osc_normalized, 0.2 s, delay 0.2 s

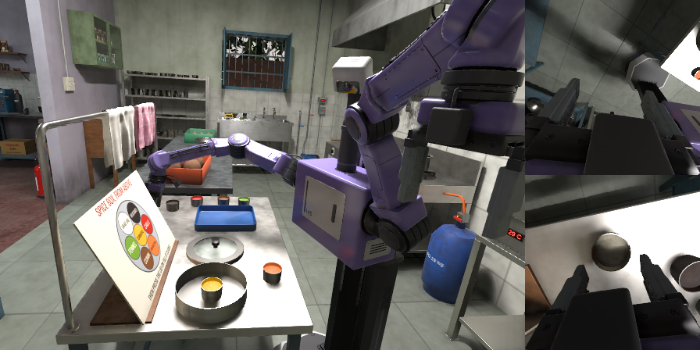R 578 -542 66, 13 -5 -99, -35 -94 0, 78. L 340 479 453, 0 0 -100, 0 -100 0, 94. Base. Camera 684 663 573, -43 -86 -28, -90 44 6

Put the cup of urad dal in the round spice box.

[0.006, 0.000, -0.071, 0.000, 0.000, 0.000, -0.67, 0.000, 0.000, 0.000, 0.000, 0.000, 0.000, -1.00, 0.000, 0.000, 0.000]
